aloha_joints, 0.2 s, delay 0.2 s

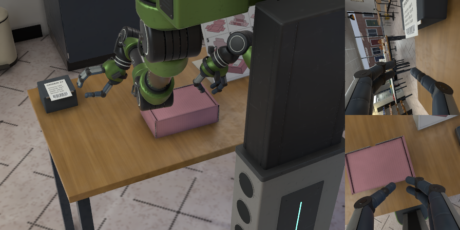R joints -19 -14 132 25 -79 120, 424 -77 960, 33 -5 -94, -24 -97 -3, 20, tips 0 -23 146, 12 15 146, -12 14 146. L joints -12 30 63 -28 -102 86, 638 289 941, 9 92 -38, -22 -35 -91, 32, tips 0 25 145, 12 -24 147, -12 -23 147. Torso joints 676. Base. Camera -866 661 2009, 71 -33 -62, -43 -90 -1
[-0.202, 0.518, 1.104, -0.487, -1.779, 1.501, 0.25, 0.000, 0.025, 0.145, 0.012, -0.024, 0.147, -0.012, -0.023, 0.147, -0.335, -0.252, 2.298, 0.439, -1.375, 2.091, 0.16, 0.000, -0.023, 0.146, 0.012, 0.015, 0.146, -0.012, 0.014, 0.146, 0.676, 0.000, 0.000, 0.000]

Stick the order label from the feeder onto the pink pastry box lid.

[-0.199, 0.531, 1.075, -0.484, -1.769, 1.503, 0.25, 0.000, 0.025, 0.146, 0.012, -0.024, 0.147, -0.012, -0.024, 0.147, -0.337, -0.242, 2.285, 0.438, -1.375, 2.090, 0.02, 0.000, -0.007, 0.141, 0.012, 0.006, 0.143, -0.012, 0.005, 0.143, 0.676, 0.011, 0.007, -0.017]
